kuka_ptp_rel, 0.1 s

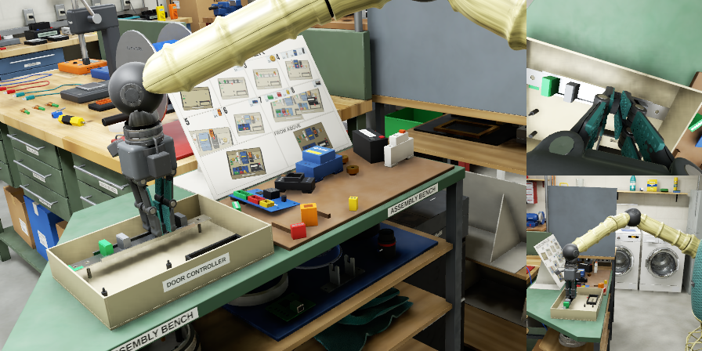R joints 116 5 52 72 -51 -69 -128, 863 93 59, 0 1 -100, -5 -100 -1, 13. Torso joints 542. Camera -14 570 487, 72 -59 -35, -66 -75 -10

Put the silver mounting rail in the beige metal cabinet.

PTP_REL {A1 -0.21, A2 -0.08, A3 -0.17, A4 0.05, A5 -0.08, A6 0.32, A7 0.06}
GRIP(0.2)
